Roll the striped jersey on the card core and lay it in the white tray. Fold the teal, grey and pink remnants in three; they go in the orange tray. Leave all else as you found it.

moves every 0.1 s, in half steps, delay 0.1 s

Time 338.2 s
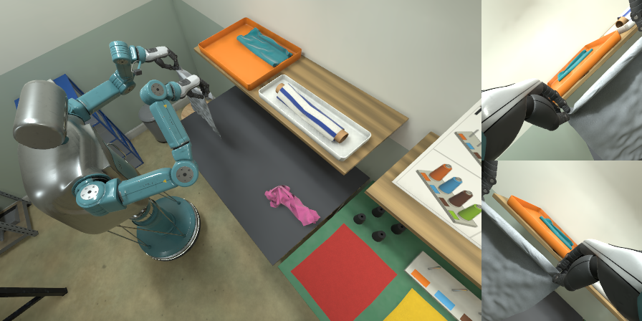C560 R439656417526593525569464563000t515541624i521555626m505555625e427670339 L402656465531593519421536450000t515456622i523444624m504447623e327674472

R497476479 L496476483500502498500
R500488488 L497488490
hold
hold
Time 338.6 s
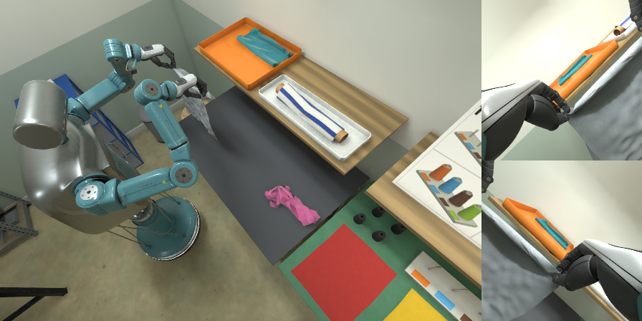C560 R438653414527593525569463562000t515541624i521555626m505555625e427668338 L401653463532593519421537450000t515456622i523444624m504447623e329672472

hold
R500500500500500498500
hold
L502500502
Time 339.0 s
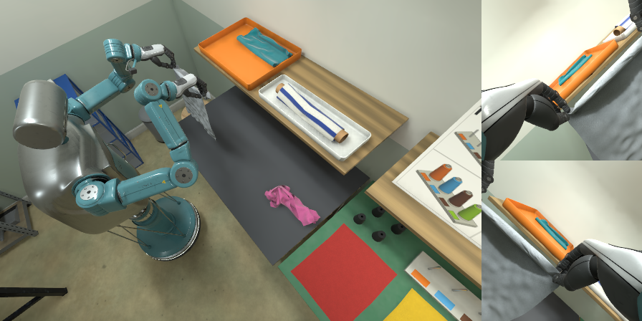C560 R438653414528593525569463562000t515541624i521555626m505555625e427668338 L401653463532593519421537451000t515456622i523444624m504447623e329672472

hold
hold
hold
hold
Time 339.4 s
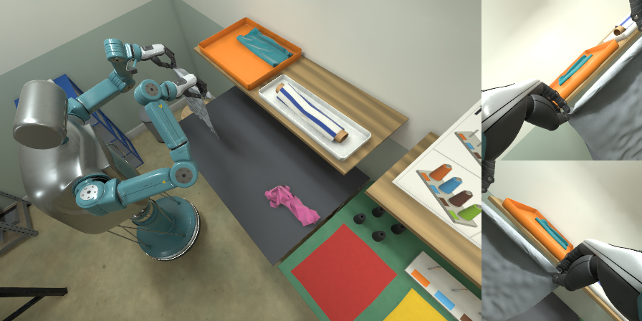C560 R438653414528593525569463562000t515541624i521555626m505555625e427668338 L401653463532593519421537451000t515456622i523444624m504447623e329672472

hold
hold
hold
hold
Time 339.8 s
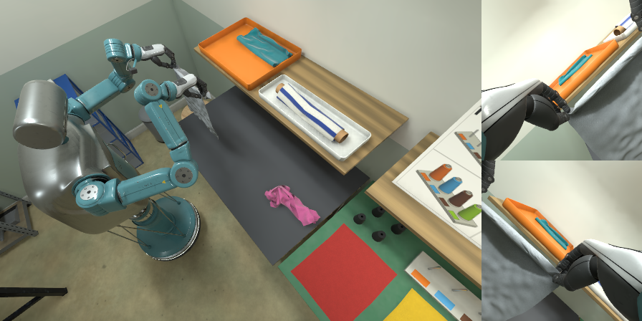C560 R438653414528593525569463562000t515541624i521555626m505555625e427668338 L401653463532593519421537451000t515456622i523444624m504447623e329672472

hold
hold
hold
hold
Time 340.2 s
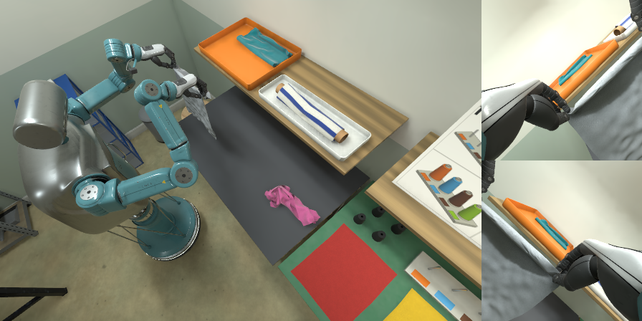C560 R438653414528593525569463562000t515541624i521555626m505555625e427668338 L401653463532593519421537451000t515456622i523444624m504447623e329672472

hold
hold
hold
hold
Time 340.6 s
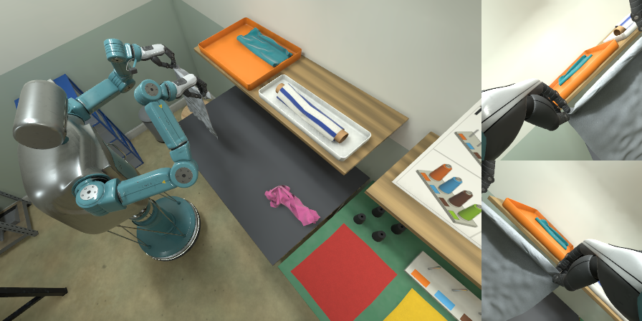C560 R438653414528593525569463562000t515541624i521555626m505555625e427668338 L401653463532593519421537451000t515456622i523444624m504447623e329672472

hold
hold
hold
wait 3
R500506500501498504500 L500498500
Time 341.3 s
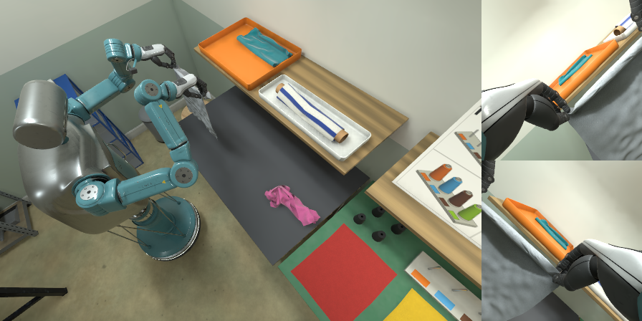C560 R438653414528593525569463562000t515541624i521555626m505555625e427668338 L401653463532593519421537451000t515456622i523444624m504447623e329672472

R500516502505496509500 L500494500502500498500
R502526502508494513500 L502492500
R501532504512490518500 L502492498502500498500
R499536506513488522500 L502490498
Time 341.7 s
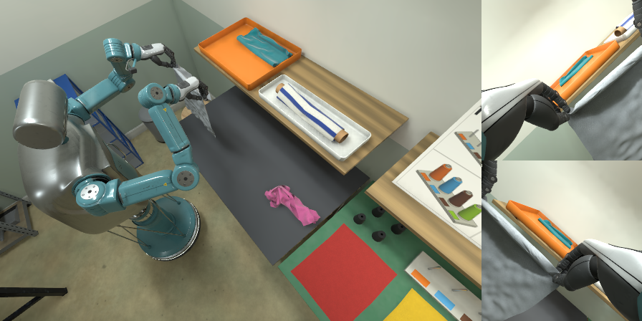C560 R438658415517593531569466563000t515541624i521555626m505555625e427674336 L402652463533592520422538451000t515456622i523444624m504447623e329671472

R499540508513488522500 L502488498502500498500
R497542510515488524500 L502488498
R496542512515488524500 L502490498502500498500
R496540512515488524500 L502490498501500496500
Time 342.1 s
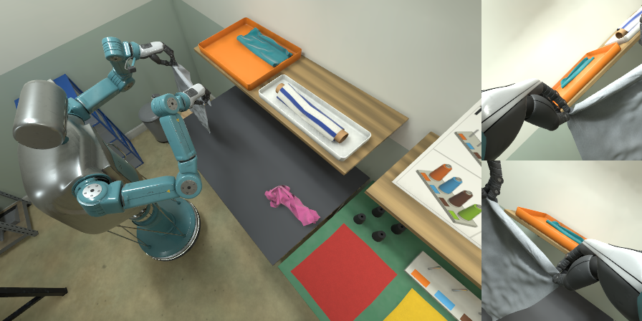C560 R437666417498591541569472567000t515541624i521555626m505555625e426684333 L402649463533592522422540451000t515456622i523444624m504447623e330669471

R496540514515488524500 L502488498501500496500
R494540515515490526500 L502488498
R492540517515490526500 L504488499502500498500
R491540519515490524500 L504488499
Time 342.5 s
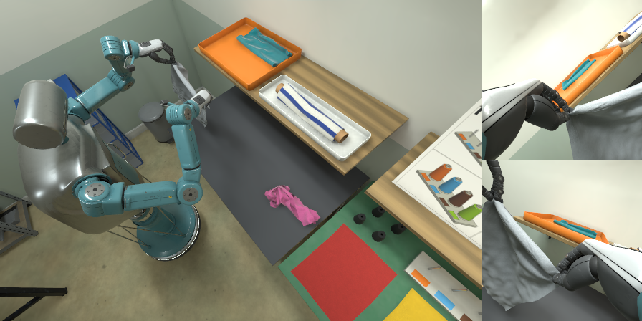C560 R434674421478584549568478569000t515541624i521555626m505555625e423693331 L403647462535591522423542452000t515456622i523444624m504447623e330668471

R491540521513490524500 L502490498502500498500
R489538523513492526500e484534498 L502490500
R487536524515492526500 L502490500500500498500
R486534526515490526500 L502490498501500496500
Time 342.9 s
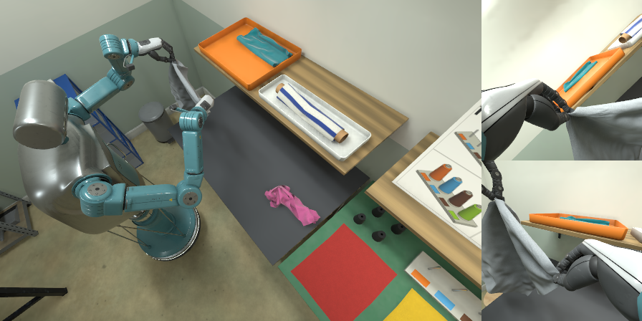C560 R431682426459573555567483572000t515541624i521555626m505555625e420701331 L404645462536590523423543452000t515456622i523444624m504447623e331666470

R486534526513492526500 L502490498
R486532528513494526500 L502492500502500498500
R484530530515494526500 L502492500502500498500
R482530532515494526500 L502494498
